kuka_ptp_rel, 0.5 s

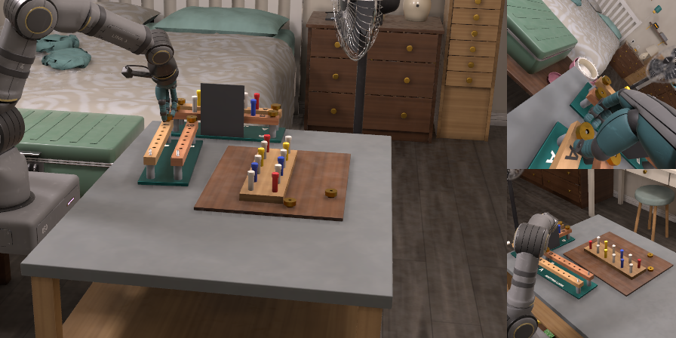R joints 8 16 52 106 22 40 -62, 347 337 80, 1 0 -100, 3 100 0, 27, tips 12 19 105, 18 58 105, 3 59 105. Torso joints 366. Base. Camera 834 -1588 662, -13 93 -34, 99 15 2

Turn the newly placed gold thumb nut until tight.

PTP_REL {A1 -17.39, A2 26.41, A3 0.49, A4 -34.86, A5 -21.34, A6 43.39, A7 -32.89}
GRIP(27.6)
SET_index({index_x 0.0, index_y 1.5, index_z 0.0})
